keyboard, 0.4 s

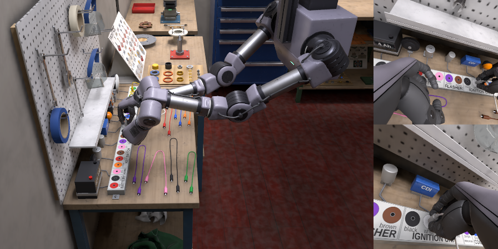R -261 950 1425, -5 100 0, -94 -5 35, 5, tips 15 39 124, 22 65 127, 5 53 125, -11 41 60, -27 39 55. L -187 873 1241, 15 63 76, 83 -50 25, 10, tips 15 -29 109, 22 -64 110, 5 -43 74, -11 -40 66, -27 -37 59. Base. Camera 1000, 0 56 83, 100 0 0

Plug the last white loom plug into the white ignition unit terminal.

R> a6 r14 w1 z17 thumb 0 -9 1 index 0 2 -1 middle 0 12 1 ring 0 -1 4 little 0 -1 4
